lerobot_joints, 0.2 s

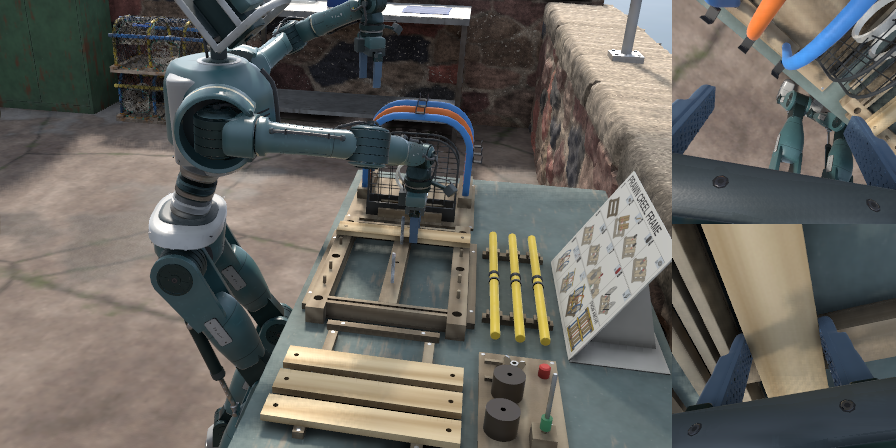R joints 87 6 -111 70 94 -69 76, 504 -4 51, 0 0 -100, -21 -98 0, 55. L joints 115 69 -87 101 -74 113 -128, 400 362 359, 0 -1 -100, 26 -97 1, 110. Torso joints 399. Base. Camera 260 -1588 826, 2 90 -43, 100 -2 2
{"right_j1.pos": 87.2, "right_j2.pos": 6.5, "right_j3.pos": -110.7, "right_j4.pos": 70.2, "right_j5.pos": 94.3, "right_j6.pos": -69.4, "right_j7.pos": 75.9, "right_grip.pos": 50, "left_j1.pos": 115.2, "left_j2.pos": 68.5, "left_j3.pos": -87.4, "left_j4.pos": 101.5, "left_j5.pos": -74.5, "left_j6.pos": 113.3, "left_j7.pos": -128.4, "left_grip.pos": 100, "t1.pos": 398.6, "forward.pos": 0.0, "left.pos": 0.0, "turn_left.pos": 0.0}

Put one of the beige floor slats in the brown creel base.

{"right_j1.pos": 86.8, "right_j2.pos": 6.4, "right_j3.pos": -110.8, "right_j4.pos": 69.9, "right_j5.pos": 94.1, "right_j6.pos": -69.2, "right_j7.pos": 75.8, "right_grip.pos": 42, "left_j1.pos": 115.2, "left_j2.pos": 68.6, "left_j3.pos": -87.3, "left_j4.pos": 101.5, "left_j5.pos": -74.5, "left_j6.pos": 113.3, "left_j7.pos": -128.4, "left_grip.pos": 100, "t1.pos": 398.7, "forward.pos": -0.1, "left.pos": 0.3, "turn_left.pos": 0.0}
